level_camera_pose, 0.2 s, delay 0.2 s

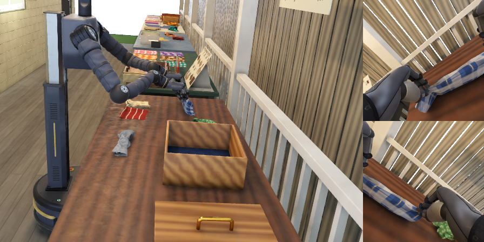R 60 593 2061, 46 89 4, 89 -46 6, 0, tips 15 41 125, 24 46 124, 7 51 126, -10 43 56, -22 41 51. L 45 592 2261, 46 89 3, -89 46 -6, 0, tips 15 -39 125, 24 -52 125, 6 -50 126, -11 -43 56, -22 -42 51. Base. Camera 686, 3 33 94, 100 -8 0
R515648765546589504589454506000t500500500i500500500m500500500r500500500l500500500 L511648815546589503411546494000t500500500i500500500m500500500r500500500l500500500 B500500500

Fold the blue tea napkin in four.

R506651764548588504588452506000t502520492i497493497m499490495 L502651815547588503412547494000t502480492i497509496m500509495l501501501
